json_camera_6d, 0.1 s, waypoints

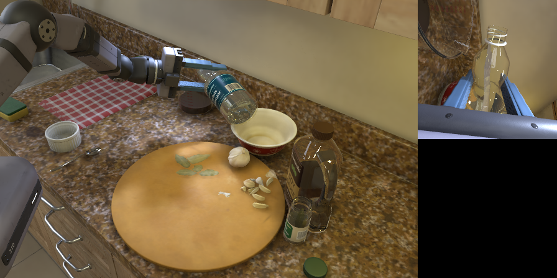R 28 -171 1040, 95 4 31, 22 -77 -59, 53. Camera 655, 1 -79 -61
{"arm": {"position": [0.028, -0.171, 1.040], "rotation": [-0.211, -0.632, 0.745, 0.224, -0.774, -0.593], "gripper": 0.053}}

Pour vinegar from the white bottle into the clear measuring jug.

{"arm": {"position": [0.027, -0.171, 1.039], "rotation": [-0.213, -0.604, 0.768, 0.208, -0.796, -0.568], "gripper": 0.043}}
